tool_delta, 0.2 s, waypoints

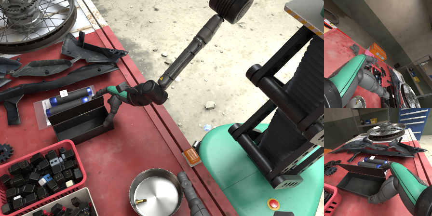R -201 783 594, -63 71 -32, -47 -2 88, 87, tips 15 -4 124, 23 98 125, 7 98 125, -10 41 64, -22 40 58. L -8 481 181, -62 14 77, 76 -13 64, 96, tips 15 12 123, 21 -106 124, 4 -106 125, -13 -107 122, -28 -104 102. Camera 841, 0 79 61, 100 0 0

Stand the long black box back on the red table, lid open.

R520530476491500491501t500500500i500500500m500500500r500500501l501500501 L500500500
